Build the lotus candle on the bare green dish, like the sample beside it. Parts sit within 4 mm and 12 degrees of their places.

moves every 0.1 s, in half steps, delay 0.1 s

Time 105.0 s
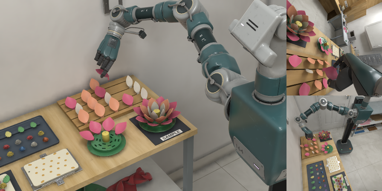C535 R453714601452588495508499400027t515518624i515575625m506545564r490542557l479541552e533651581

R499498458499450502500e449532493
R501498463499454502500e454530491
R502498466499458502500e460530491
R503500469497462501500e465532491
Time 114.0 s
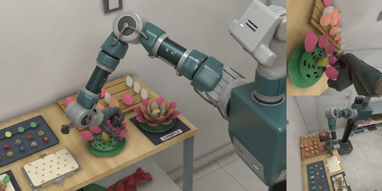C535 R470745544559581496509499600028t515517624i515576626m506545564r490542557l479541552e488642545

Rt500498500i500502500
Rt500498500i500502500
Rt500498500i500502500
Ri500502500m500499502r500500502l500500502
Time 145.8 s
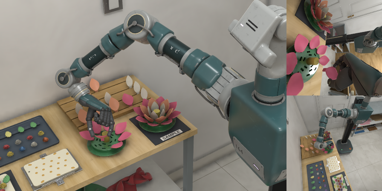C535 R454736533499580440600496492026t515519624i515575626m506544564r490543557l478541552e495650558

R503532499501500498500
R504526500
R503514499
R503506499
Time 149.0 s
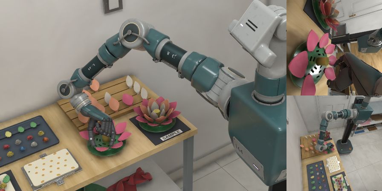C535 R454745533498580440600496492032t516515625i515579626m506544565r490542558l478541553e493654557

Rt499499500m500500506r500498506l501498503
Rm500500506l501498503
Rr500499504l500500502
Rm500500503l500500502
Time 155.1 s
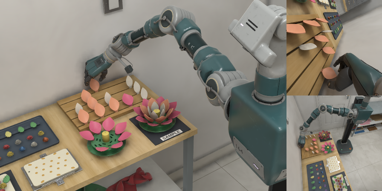C535 R439744630473586542415499448032t515514625i515579626m506544574r490540566l479539559e525657580

R503510497
hold
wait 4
R503498497t500502500i500497500
R506498496t500506499i501493499m500500498r500500498l500501499
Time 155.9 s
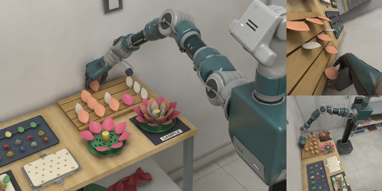C535 R439746630473586542415499448032t515514625i515579626m506544574r490540566l479539559e525658580

Rt500505500i500495500m500499500r499500500l500500501
Rt500504500i500495500m500500501
Rt499500500i500499500m500500501r500500501
Rt500504499i501495499m500500499r500500499l501500499
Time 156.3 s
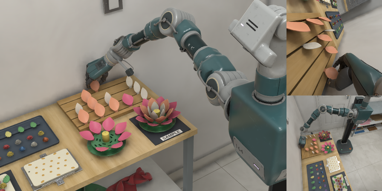C535 R440745630473586542415499448025t515519625i515574626m506543574r490540566l478539560e525657580

Rt500506499i500494499m500500497r500500497l501500497
Rt500508499i500493499m500500497
R502496495503500503500m500500497r500500497l501500497
R505496493507500505500i501493499m500500497r500500497
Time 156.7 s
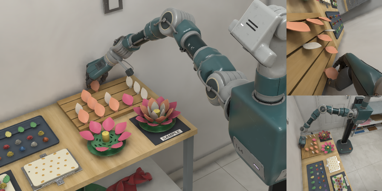C535 R440746630473586543415499448023t515520624i515573625m506543571r490540564l479539557e525657580

R504492495507500503500m500500497l501501498
R504490495505500502500t501507499m500500497r500500497l500500498
R503490497
Rm500500497r500501498l500501498
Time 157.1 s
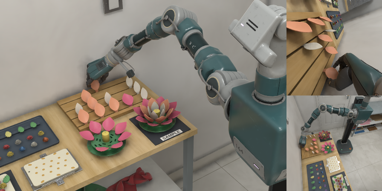C535 R440744629470584546415499448023t515520624i515572625m506543568r490540560l479539555e527655581

hold
hold
Rm500501499r500501499l500501499
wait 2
R502498496r500501499
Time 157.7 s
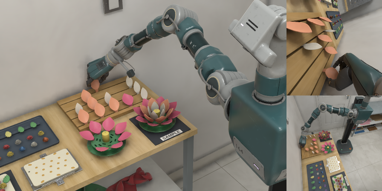C535 R440744630470584546415499448024t515520624i515572625m506544565r490541558l478541552e527655581

R502496496502500501500
R501492498
R503486499
R503482497
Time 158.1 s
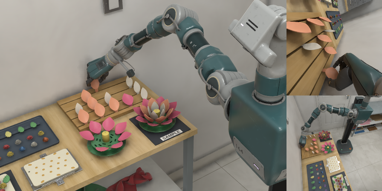C535 R440743630470583547415499448024t515520624i515572625m506544565r490542558l478541552e528654581

R502476496
R502470496
R503466497
R503464499
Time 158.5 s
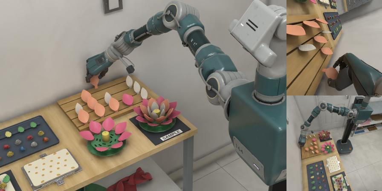C535 R440737629470583547415499448024t515520624i515572625m506544565r490542558l478541552e529650580

R503460499
R502460496
R502462495
R505468483
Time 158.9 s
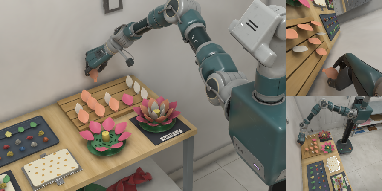C535 R440729629470583547415499448024t515520624i515572625m506544565r490542558l478541552e530644578

R507476468500502500500
R511486441500504500500
R516492415499504502500
R521496393499504502500
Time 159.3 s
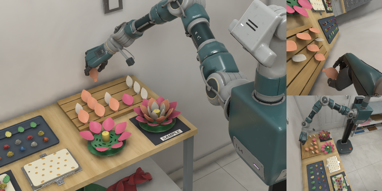C535 R441726620471583547414499449024t515520624i515572625m506544565r490542558l478541552e533638577

R522500381500504500500
R522500376500504500500
R521500374500506500500
R521502374500506500500
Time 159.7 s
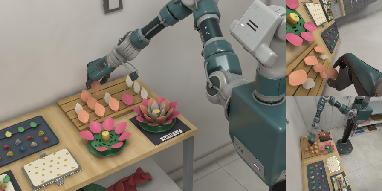C535 R446725591472583549412498453024t515520624i515572625m506544565r490542558l478541552e545633577

R523502374500504500500
R521504378500504500500
R520508386500504500500
R515518406500504500500
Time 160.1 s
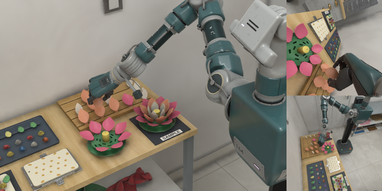C535 R450726565473582550410497456023t515520624i515572625m506544565r490542557l478541552e547638579

R513524431
R508522458
R504514480
R503506493
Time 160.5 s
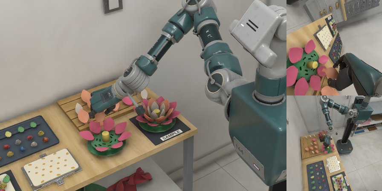C535 R452730555473582550410497457023t515520624i515572625m506544565r490542557l478541552e543644581

hold
hold
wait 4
R500500500
hold
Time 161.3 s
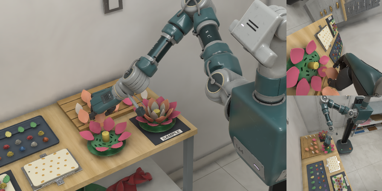C535 R452731555473582550410497457023t515520624i515572625m506544565r490542557l478541552e543644581

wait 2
R501500498
R500504500
R498512504501500498500
R498520505
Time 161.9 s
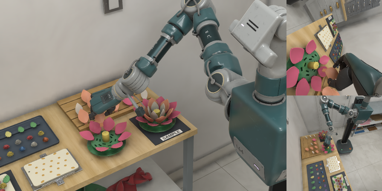C535 R452731556474582550410497457023t515520624i515572625m506544565r490542557l478541552e542645581

R498528504501500498500
R499532502501502498500
R500530500
R501524498
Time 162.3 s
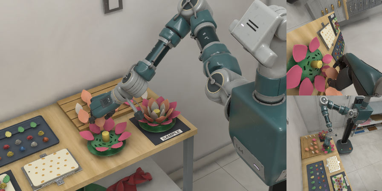C535 R451738557475583551409499458023t515520624i515572625m506544565r490542557l478541552e539649582

R503516499
R503508499
hold
hold
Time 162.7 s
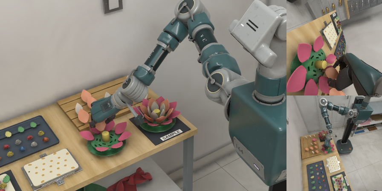C535 R451741557475583551409499458023t515520624i515572625m506544565r490542557l478541552e538650582

hold
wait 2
R503500497505500502500
R507502494507500505500
R505504493505500504500
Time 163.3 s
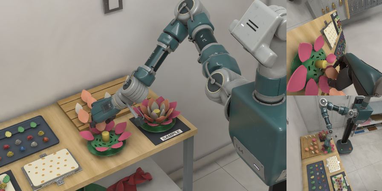C535 R451741557474581553409499458023t515520624i515572625m506544565r490542557l478541552e538650583

R502504495
hold
hold
hold
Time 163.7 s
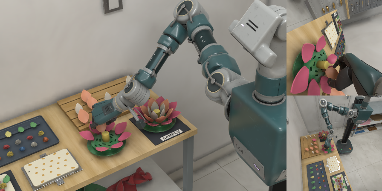C535 R452742556474580554409498458023t515520624i515572625m506544565r490542557l478541552e537652583

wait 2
R501500498
R501504498
R503506499
R502506501
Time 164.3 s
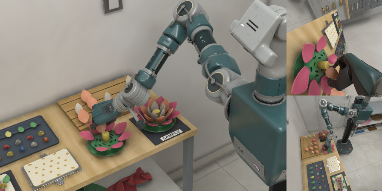C535 R452743556473580554409498458023t515520624i515572625m506544565r490542557l478541552e537652583

R501506498
R501504498
Rt500503500i500496500
Rt501500500i500499500
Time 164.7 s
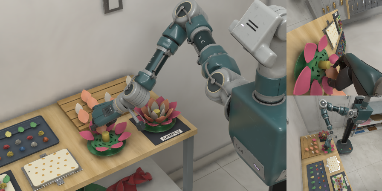C535 R452744556474580554409498458024t515520624i515573625m506544565r490542557l478541552e536653583

Rt500499500i500501500
Rt500499500i500502500
Rt499498500i500502500
Rt500497500i500503500
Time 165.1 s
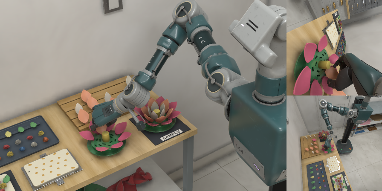C535 R452744556473580554409498458027t515518624i515575626m506544565r490542557l478541552e537653583

Rt500498500
Rm500499505r500500503l500500502
Ri500501500m500500506r500499504l500500503
Rm500500506l500499504
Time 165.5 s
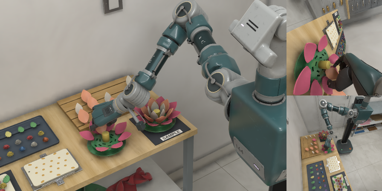C535 R452744556473580554409498458029t515516624i515577626m506544569r490542560l478541554e537653583

Rm500500505l500500503
Rr500500502l501498503
Rl501499503
Rm500500501r500500502
Rr500500502
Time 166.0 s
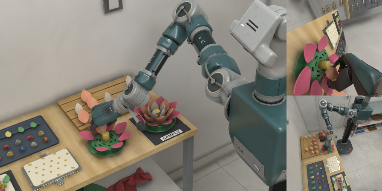C535 R452744556473580554409498458030t515516624i515577626m506544574r490541564l479539559e537653583

hold
R503496499r500500502
R503490499r500499501
R501482498r500499501
R501474498
R501466498
